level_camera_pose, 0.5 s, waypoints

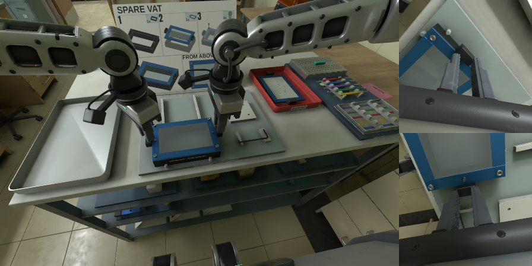R 54 330 304, 0 100 0, -20 0 98, 18. L -137 330 272, 0 100 0, -72 0 69, 18. Base. Head -10 50. Camera 411, 0 77 64, 100 0 0
R513582326500600500480500598018 L466583318500600500428500569018 B500500500 E500500

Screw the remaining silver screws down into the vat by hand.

R514583320500600500403500523018 L465583324500600500407500463018
